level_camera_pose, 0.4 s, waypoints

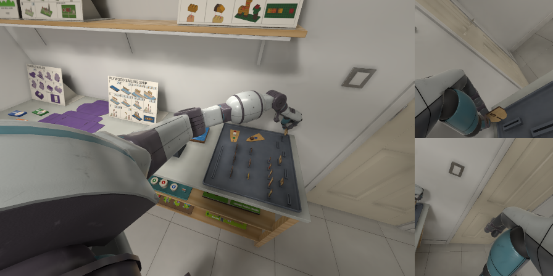R 556 144 93, 0 100 0, 74 0 68, 119, tips 21 -14 152, 30 130 154, 6 130 155. L 487 543 659, 18 95 27, -98 15 11, 0, tips 21 -49 153, 25 -68 155, 9 -55 82. Base. Head 48 44. Camera 640, 0 69 72, 100 0 0
R639536273500600500574500568119t500500500i500500500m500500500 L622636415518595527402515511000t500500500i500500500m500500500 B500500500 E500500

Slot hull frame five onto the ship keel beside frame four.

L609616409518595526402515511000t501497499i500503499m500500503
